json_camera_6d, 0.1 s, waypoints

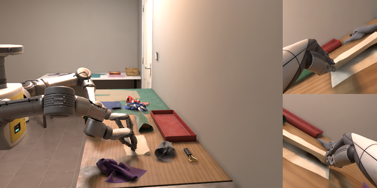R -47 266 1303, 42 81 41, 87 -49 6, 0, tips 19 52 133, 27 59 137, 5 47 133, -11 51 131. L -72 223 1512, 46 88 7, -89 46 6, 0, tips 17 -43 135, 25 -52 135, 9 -53 135, -11 -52 132. Base. Camera 571, 1 -98 -21
{"right": {"position": [-0.047, 0.266, 1.303], "rotation": [-0.250, -0.329, 0.911, 0.871, -0.487, 0.063], "gripper": 0.000, "thumb": [0.019, 0.052, 0.133], "index": [0.027, 0.059, 0.137], "middle": [0.005, 0.047, 0.133], "ring": [-0.011, 0.051, 0.131]}, "left": {"position": [-0.072, 0.223, 1.512], "rotation": [-0.020, 0.090, -0.996, -0.886, 0.460, 0.059], "gripper": 0.000, "thumb": [0.017, -0.043, 0.135], "index": [0.025, -0.052, 0.135], "middle": [0.009, -0.053, 0.135], "ring": [-0.011, -0.052, 0.132]}, "base": [0.000, 0.000, 0.000]}

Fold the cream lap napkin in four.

{"right": {"position": [-0.055, 0.278, 1.303], "rotation": [-0.252, -0.321, 0.913, 0.867, -0.494, 0.065], "gripper": 0.001, "thumb": [0.022, 0.077, 0.119], "index": [0.020, 0.034, 0.127], "middle": [0.005, 0.042, 0.131], "ring": [-0.011, 0.051, 0.132]}, "left": {"position": [-0.080, 0.232, 1.514], "rotation": [-0.014, 0.088, -0.996, -0.889, 0.454, 0.053], "gripper": 0.000, "thumb": [0.022, -0.079, 0.118], "index": [0.020, -0.034, 0.127], "middle": [0.006, -0.043, 0.130], "ring": [-0.011, -0.052, 0.132]}, "base": [0.000, -0.001, 0.000]}
